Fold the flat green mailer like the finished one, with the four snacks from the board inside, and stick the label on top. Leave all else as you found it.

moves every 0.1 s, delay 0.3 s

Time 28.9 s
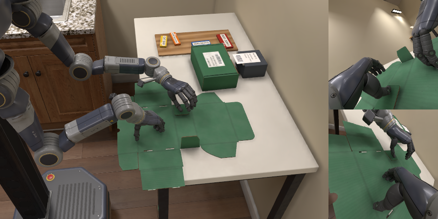C546 R486743457496600495574507567079t515499624i521594625m505593625r488595622l473595607e404722419 L524736484544574450450567555048t516483624i521420626m504421625r487420622l472418609e415712521

L496484544t499501500
R497505498501500501500 L496492540
R496498497504500497500m499508502 L497497531
R497495498504500496500m499508501 L498498517
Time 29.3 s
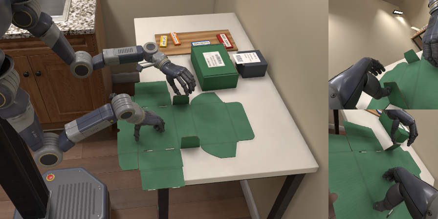C546 R486743457496600495574507567080t515499624i521595625m504593625r488595622l473595607e404722419 L522725498545574450450567555050t516485624i521420626m504421625r487420622l472418609e414713525

Rm500501500 L498498506
Rm500495499
Rm501494499
Rm500495499
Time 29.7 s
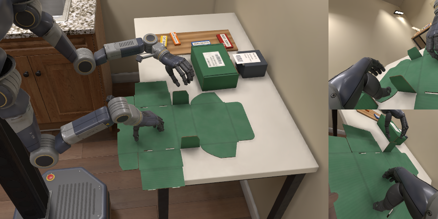C546 R485742457501600500574500567084t515499624i521595625m503601627r488595622l473595607e400723418 L521724510544574450450567555050t515485624i521420626m504421625r487420622l472418609e415712530

hold
hold
R499500499 L499499498
hold
hold
